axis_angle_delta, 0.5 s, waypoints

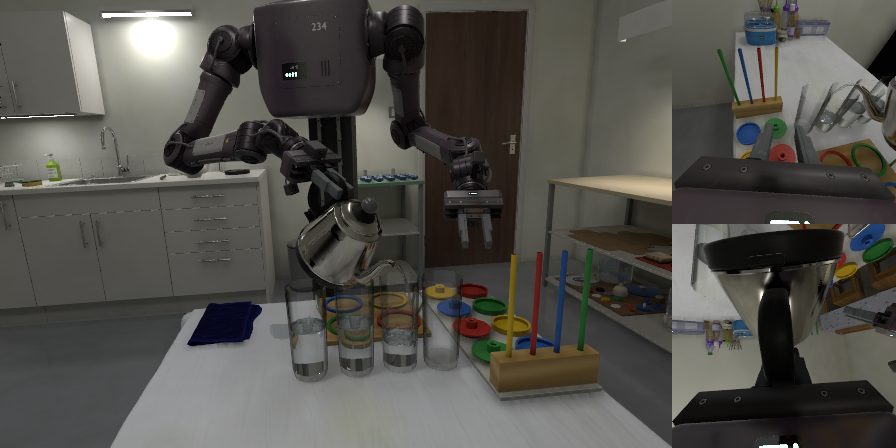R 417 131 295, 51 72 -46, -82 58 0, 18. L 355 376 187, 84 1 -55, 1 -100 0, 30. Base. Camera 1125 280 395, -95 -22 -22, -21 98 -4

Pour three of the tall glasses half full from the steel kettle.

right position: 0.0 0.1 0.4; rotation: -0.96 0.26 -0.02 0.7; gripper: 0.0
left position: 0.0 0.0 0.0
base: 0.0 0.0 0.0
